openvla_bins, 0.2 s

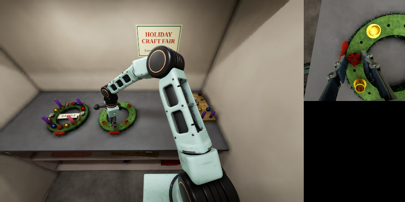R -260 156 755, -16 75 64, -50 -62 61, 38. Base. Camera 726, 0 -70 -72

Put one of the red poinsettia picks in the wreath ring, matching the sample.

129 132 132 128 128 128 55 128 128 128
